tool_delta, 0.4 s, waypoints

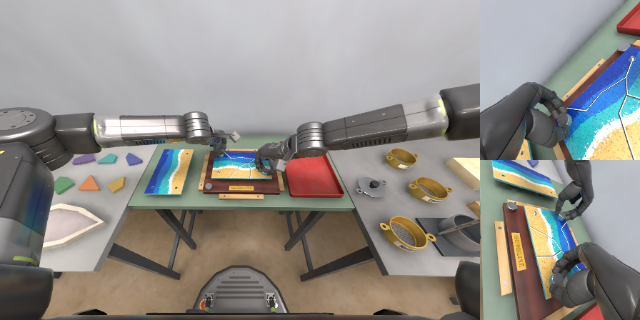R 91 458 357, 0 100 -1, -72 1 70, 17, tips 16 31 124, 24 62 126, 6 63 125, -10 42 56, -22 42 51. L -79 457 443, 0 100 0, -21 0 -98, 17, tips 14 -30 124, 23 -63 125, 6 -61 125, -10 -41 57, -22 -41 52. Base. Head 0 46. Camera 526, 0 75 66, 100 0 0

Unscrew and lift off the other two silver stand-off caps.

R500501500499499460485t501516495i499492497m500492496r500501499l500500500 L500499500500499459485t504482495i499507498m500507497r499498498l500499499 B500500500
